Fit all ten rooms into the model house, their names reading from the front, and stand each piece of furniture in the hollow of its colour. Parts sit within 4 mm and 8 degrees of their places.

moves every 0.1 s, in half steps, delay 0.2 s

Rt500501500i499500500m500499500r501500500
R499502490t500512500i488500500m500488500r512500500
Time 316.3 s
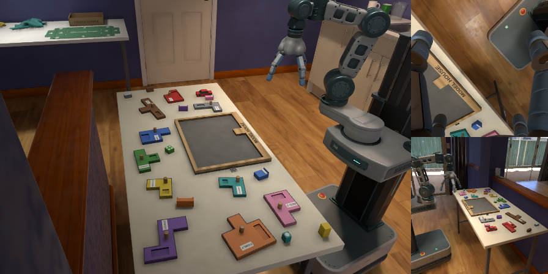C534 R596617551500600500545500411160t500407658i593500658m500593658r407500658e666561544

R496506474e498506482
R489512449500498500500t500511499i489500499m500489499r511500499e494512461
R483518422500496500500t500511499i490500499m500490499r510500499e489518441
R481520406500494500500t500512500i489500500m500489500r511500500e487520418
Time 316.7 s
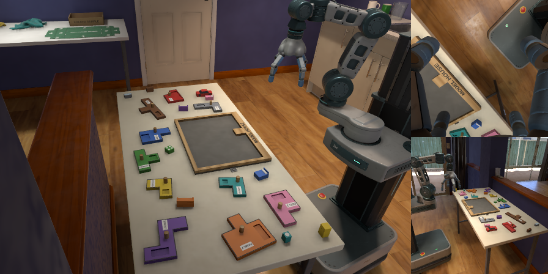C534 R596618548500600500545500411145t500418658i583500658m500583658r417500658e666561543

R481520398500492500500t500512500i488500500m500488500r512500500e489518425
R482522394500490500500t500513500i488500500m500488500r512500500e486510459
R482522394500490500500t500512500i488500500m500488500r512500500e479504484
R478524393500490500500t500512500i488500500m500488500r512500500e471496489
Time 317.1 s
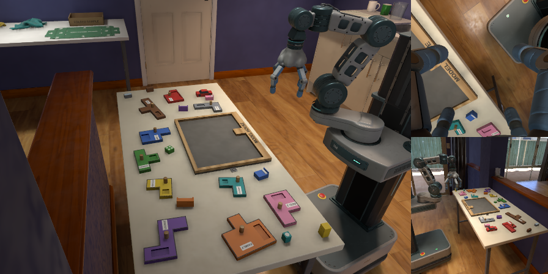C534 R591623525500600500550500413114t500435657i568500658m500568658r432500658e663565527

R478526391500490500500t500512500i488500500m500488500r512500500e463492485
R478526391500490500500t500512500i488500500m500488500r512500500e460490478
R480524392500490500500t500512500i488500500m500488500r512500500
R478524391500490500500t500512500i488500500m500488500r512500500
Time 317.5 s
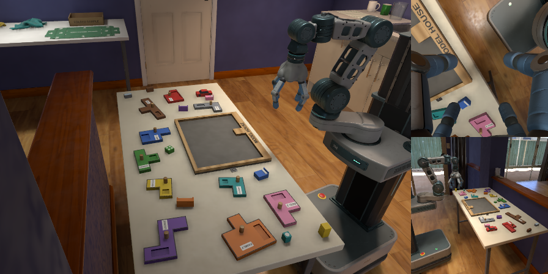C534 R587627505500600500555500417088t500448657i556500658m500556658r444500658e658564525

R478524391498490502500t500512500i488500500m500488500r512500500
R478524393498490502500t500512500i488500500m500487500r513500500
R480524394498490502500t500510500i487500500m500487500r513500500
R478524391498490500500t500505500i489500500m500489500r511500500
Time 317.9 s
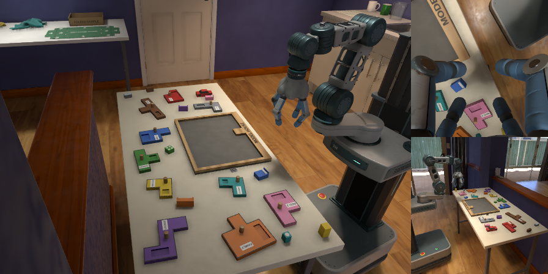C534 R583633479500600501562501421055t500466658i540500658m500539658r461500658e644561515

R478524391498490500500t500503500i494500500m500494500r506500500
R478526391498490502500i498500499m500497499r503500499
R478526391498490502500t500506498i493500497m500493497r507500497
R478524393498490502500t500501500i498500500m500499500r501500500
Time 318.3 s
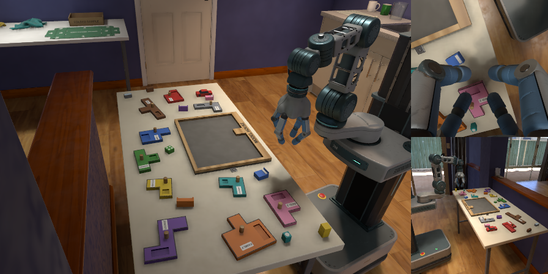C534 R579639456500600501567500426039t500472658i530500658m500530658r470500658e633559501

R476526393498490500500
R477536397498490500500t500497501
R479550402498490502500
R482564418498492502500t500499500
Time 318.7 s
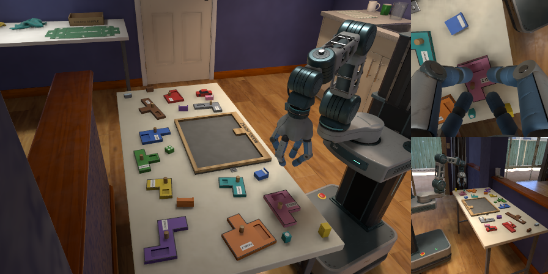C534 R575644436501600501572500431036t500473657i528500657m500528657r472500657e625561488

R486576438
R489574463498498500500
R494558483
R496536498
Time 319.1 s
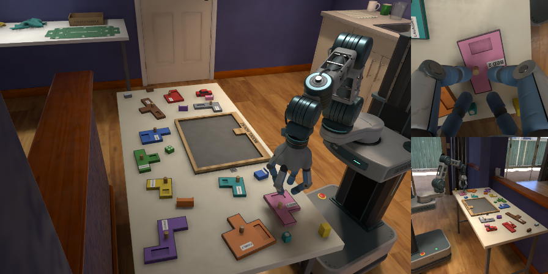C534 R572658420500600501575500434037t500472657i528500658m500528657r472500657e617566472

R498514502498500502500
hold
hold
hold
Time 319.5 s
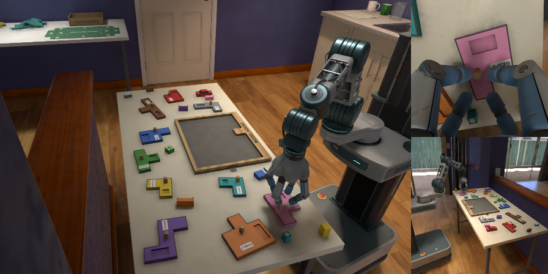C534 R571664419500600500576500435037t500472657i528500658m500528657r472500657e614568469

R498510502
R496520502t500505500i495500500m500495500r505500500
R496532504
R496536504t500505500i495500500m500495500r505500500
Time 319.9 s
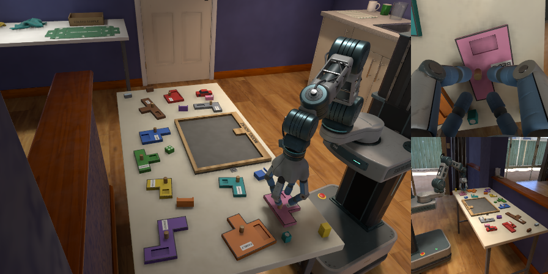C534 R571666419500600500576500435035t500473657i527500658m500527658r473500658e613569468

R498532502t500505500i495500500m500495500r505500500
R500524500t500505500i495500500m500495500r505500500
R500514500t500505500i495500500m500495500r505500500
R500506500t500505500i495500500m500495500r505500500
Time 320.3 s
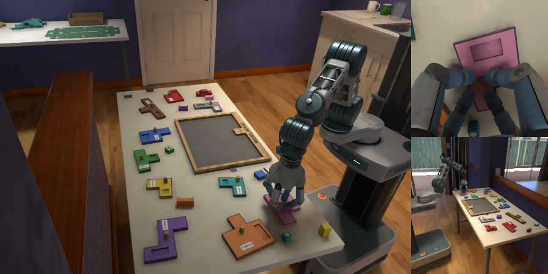C534 R570672419500600500576500435024t500479657i522500658m500522658r478500658e611570467

Rt500505500i495500500m500495500r505500500
Rt500505500i495500500m500495500r505500500
Rt500505500i495500500m500494500r505500500
Rt500501499i499500499m500498499r501500499
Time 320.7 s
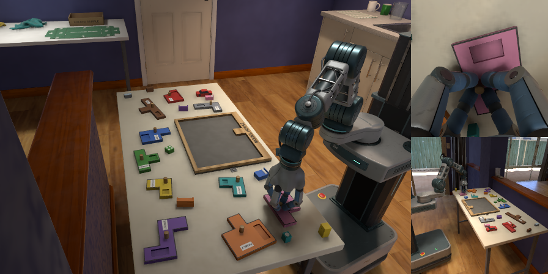C534 R570674419500600500576500435011t500485658i515500658m500516658r484500658e611571466

Rt500508495i487500493m500487493r513500493
Rt500516490i476500484m500475484r525500484
R500496500t500521486i469500478m500468477r532500478
R500482500t500520487i470500479
R500464502
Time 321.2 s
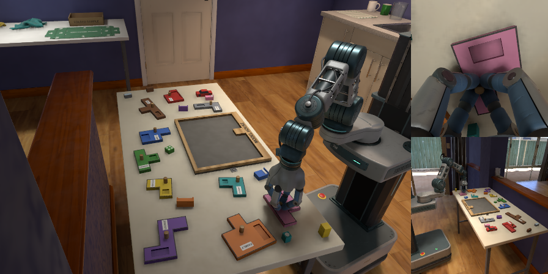C534 R570674419500600500576500435008t500487657i513500657m500514657r486500657e611571466

R497442514t500519488
R491426531
R482434561500508500500
R474452586500518500500
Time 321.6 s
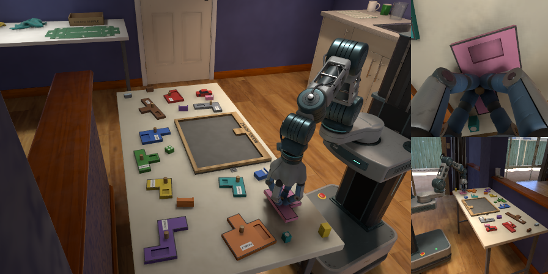C534 R570665421500600500576500435007t500488656i513500657m500514657r486500657e614567471

R470474602500528498500
R470488606500534498500
R470496606502538498500
R470500606502538500500
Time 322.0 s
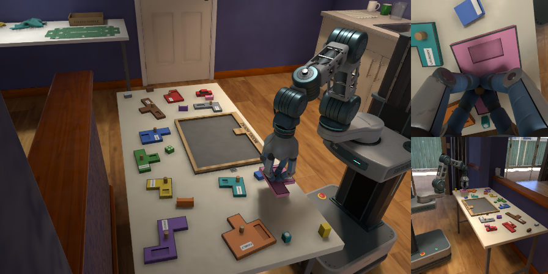C534 R564656439500600499565500424007t500488656i513500657m500514657r486500657e616563485

R468500605500540500500
R468500605500540500500
R470500606502540500500
R470500606502538500500
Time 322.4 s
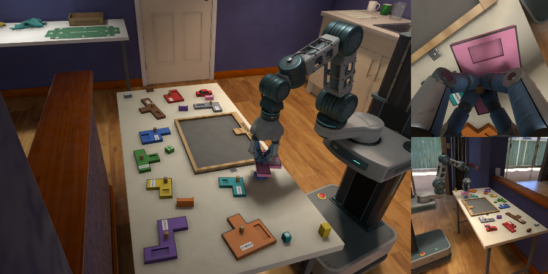C534 R559656459500600499544500410007t500488656i513500657m500514657r486500657e616562493

R470498606500538500500
R468498607500540500500
R468500605502540500500
R468500605502538498500
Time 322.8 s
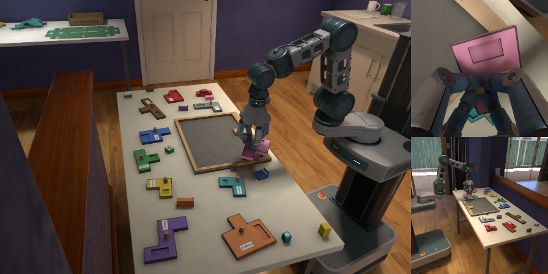C534 R551656484500600499513500401007t500488656i513500657m500514657r486500657e615562505

R470500606500538500500
R470498606500540500500
R470498606500540500500
R468500604502540500500
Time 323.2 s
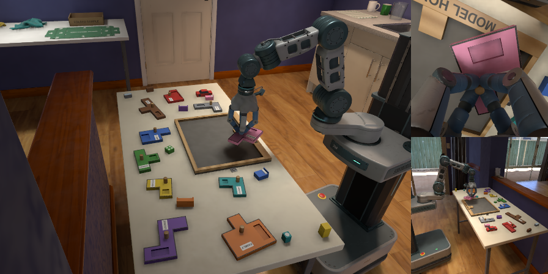C534 R544656507500600500484500401007t500488656i513500657m500514657r487500657e610563513

R468500605502538500500
R470500606500538502500
R470500606500540502500
R470502606500538500500
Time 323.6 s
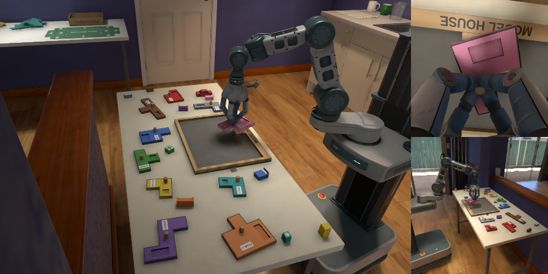C534 R538656529500600500456500410007t500488656i513500657m500514657r487500657e604566522

R468512602502532500500
R471522598502526500500
R479536574500516502500
R485546549500508502500
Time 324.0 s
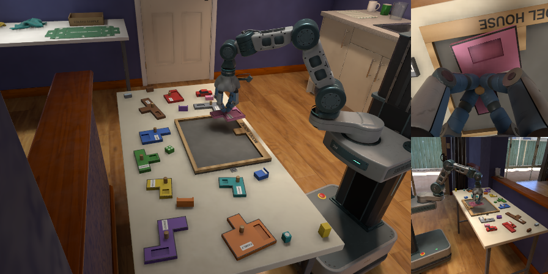C534 R532657549501600500436500423007t500488656i513500657m500514657r487500657e598570530

R492544523
R497534506
R500518500
hold
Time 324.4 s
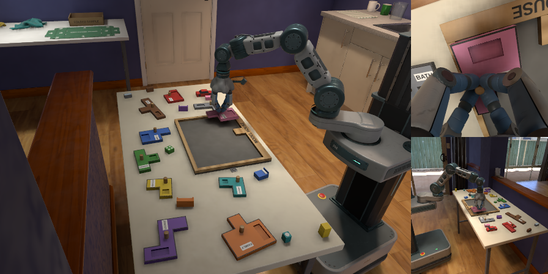C534 R528666561500600500430500428007t500488656i513500657m500514657r487500657e592576538

hold
Rt500519489
hold
R500500498
R500500496500502500500
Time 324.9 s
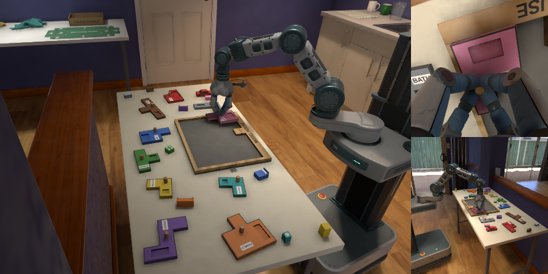C534 R528668561500600500431500428007t500488656i513500657m500514657r487500657e592577538

R500502496
R500504498
R502506500
R502508500
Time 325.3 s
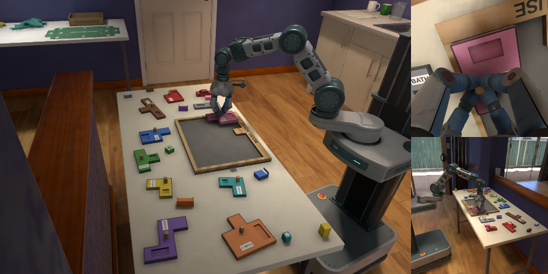C534 R528668560500600500430500429007t500488656i513500657m500514657r486500657e592577537

R500514500
R500516500
R500514500
R502508500t500518489i471500480m500468477r531500478
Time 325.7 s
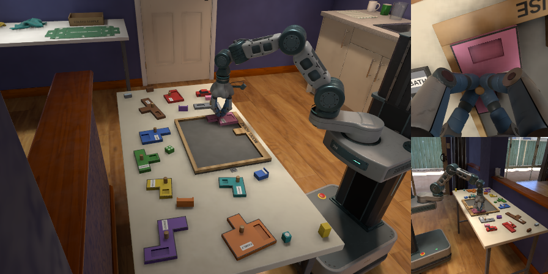C534 R528671560500600500430500429007t500488656i513500656m500514657r486500657e591577537

hold
hold
Rt500514492i477500486m500475484r524500485
R500498500t500505498i492500496m500491496r509500496
R500496500t500499500i501500500m500501500r499500500
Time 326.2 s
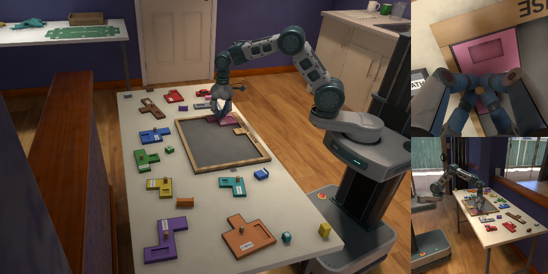C534 R528672560500600500430500429007t500487656i513500657m500514657r486500657e591578538

R500494500t500497500i503500500m500503500r497500500
R500480500t500495499i505500499m500505499r495500499
R500462498t500499499i501500499m500501499r499500499
R501438484500504500500t500493500i507500500m500507500r493500500
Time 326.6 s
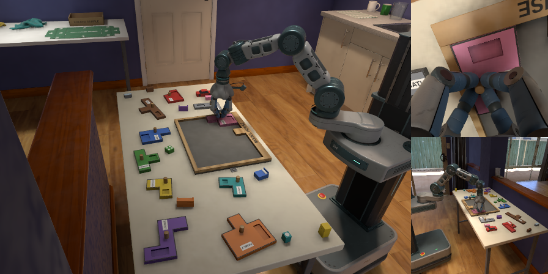C534 R528671560500600500430500429013t500485657i516500657m500517658r484500657e591577538

R503424464498510500500t500490501i510500501m500510500r490500500
R506432432500530500500t500490501i510500501
R511454407500548500500r494500500
R510478390500560500500
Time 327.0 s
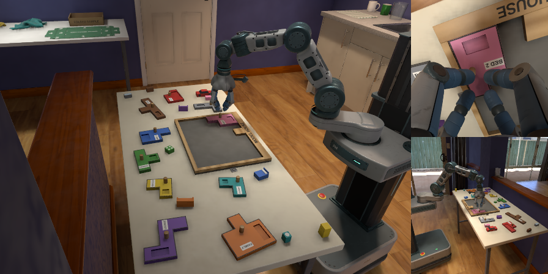C534 R529656553499600500423499436033t500474657i525500657m500526657r474500657e596572532

R510490388498564498500
R511498386498566498500
R511500384500566500500
R513500385500566500500
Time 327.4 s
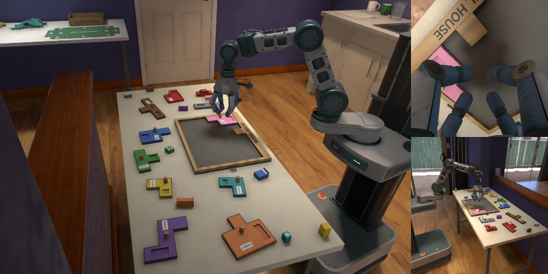C534 R531653529500600500403500477037t500472657i528500658m500528657r472500657e600568518

R513500387498566500500
R511500386498566500500
R511500384500564498500
R511500384500564498500
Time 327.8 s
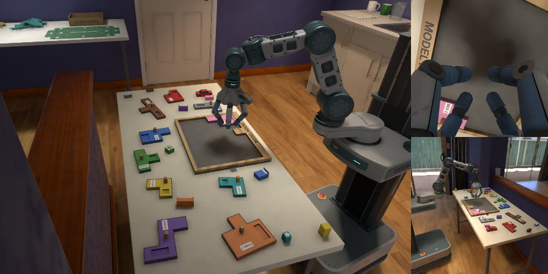C534 R534653508499600500402499519037t500472657i528500658m500528657r472500657e603566507

R511500386498566500500
R511500386498566502500
R511500386500566500500
R511506386500566500500
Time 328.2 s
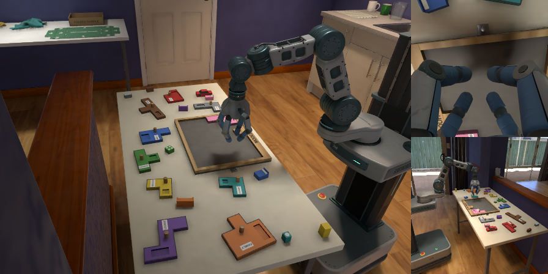C534 R537653480500600500425500567037t500472657i528500658m500528657r472500657e605567491

R512514391500564500500
R511530401500554500500
R508546416498540500500
R503550448498522502500
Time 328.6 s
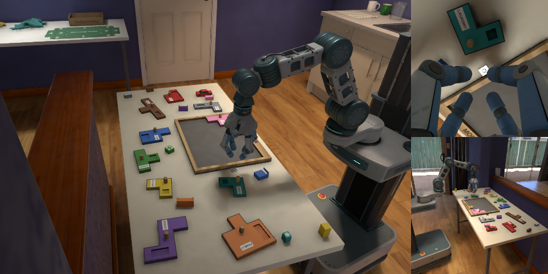C534 R539655460500600501458499591037t500472657i528500658m500528657r472500657e605569481

R502540478
R500522496
R500508500
R500502502500500500500
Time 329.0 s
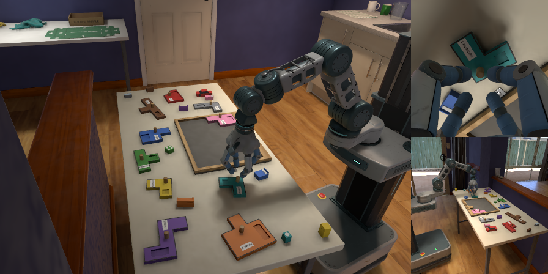C534 R540665450500600500471500596037t500472657i528500658m500528657r472500657e603572473

hold
hold
R500508500
R498518500t500504500i495500500m500496500r504500500
R496530498
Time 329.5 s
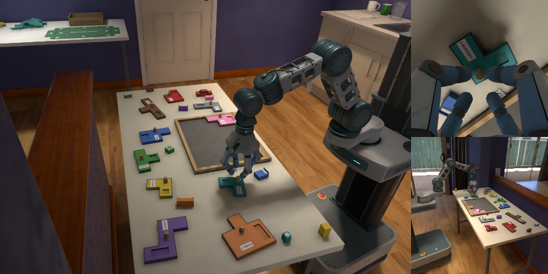C534 R540665450500600500471500596037t500472657i528500658m500528657r472500657e603573473

R496534498t500505500i495500500m500496500r504500500
R498530500t500505500i495500500m500496500r504500500
R500522500t500505500i495500500m500496500r504500500
R500512500t500505500i495500500m500496500r504500500
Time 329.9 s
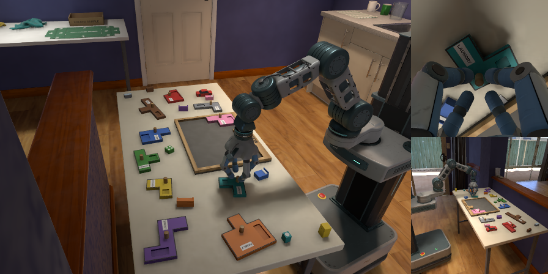C534 R539671450500600500471500596028t500477657i523500658m500524657r476500657e600575472

R500506500t500505500i495500500m500496500r504500500
Rt500505500i495500500m500496500r504500500
Rt500505500i495500500m500496500r504500500
Rt500505500i495500500m500496500r504500500
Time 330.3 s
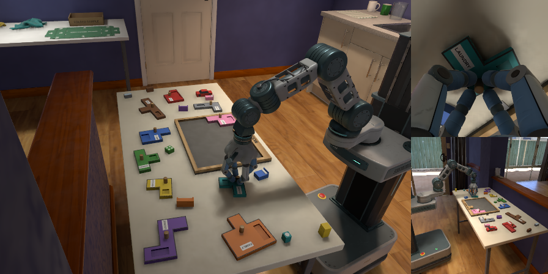C534 R539674450500600500471500596017t500483657i517500658m500519657r480500657e599575472

Rt500505500i494500500m500496500r504500500
Rt500499500i499500499m500501500r502500500
Rt500508495i487500493m500488494r511500494
R500498500t500516490i476500484m500476486r523500486
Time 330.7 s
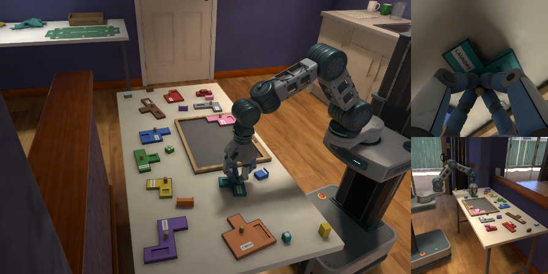C534 R539674450500600500471500596011t500487658i513500659m500517658r483500658e599575472

R500484500t500521486i468500477m500469479r530500479
R500466502t500520487
R495442512t500514492i477500485m500477486r522500486
R487426527t500513493i479500487m500479487r520500488
